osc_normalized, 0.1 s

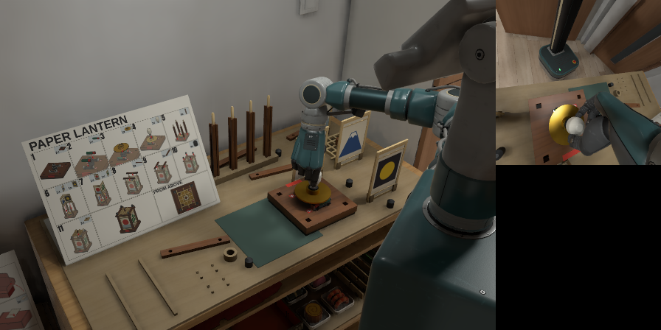R 428 -475 119, 11 -32 -94, -29 89 -34, 18, tips 14 24 124, 16 69 126, 7 44 67, -10 40 60, -21 41 54. Base. Camera 28 486 881, 43 -69 -58, -85 -53 0

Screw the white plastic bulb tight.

[0.001, -0.006, -0.001, -0.006, -0.002, -0.311, 0.93, 0.000, 0.000, 0.000, 0.000, 0.000, 0.000, 0.000, 0.000, -0.012, 0.000, 0.006, -0.009, 0.000, 0.002, -0.009, 0.000, 0.000, 0.000]
